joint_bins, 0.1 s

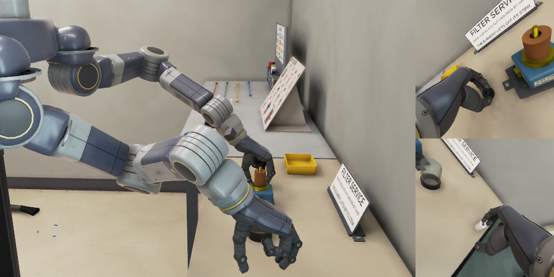R joints -35 59 75 106 -25 -99 -67, 504 -256 79, 0 0 -100, 97 26 0, 52, tips 15 13 124, 24 80 125, 6 80 125, -10 40 66, -21 39 60. L joints 52 88 -110 94 51 -47 63, 558 240 17, 0 0 -100, -100 -2 0, 17, tips 15 -31 124, 24 -63 125, 6 -62 125, -10 -43 56, -22 -42 51. Torso joints 572. Base. Camera 401 -906 491, 2 96 -28, 100 -2 -1

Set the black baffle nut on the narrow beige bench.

128 128 128 128 128 128 128 139 128 128 128 128 128 128 128 128 128 128 128 128 128 128 128 128 128 128 128 128 128 128 52 128 129 128 128 127 128 128 127 128 128 128 128 128 128 128 128 128 128 128
